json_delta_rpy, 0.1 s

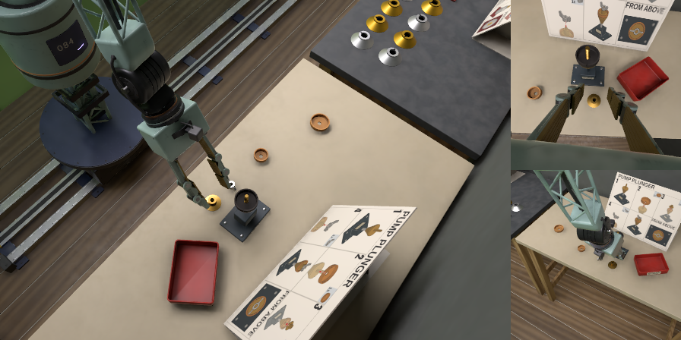R 866 -126 951, 51 -3 -86, -7 -100 0, 62. Camera 1167 -403 1896, -24 37 -90, 78 62 5

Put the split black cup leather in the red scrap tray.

{"arm": {"position": {"x": 7.6, "y": 2.3, "z": 19.4}, "rotation": {"roll": 0.1, "pitch": -0.1, "yaw": -1.2}, "grip": 0.41}}
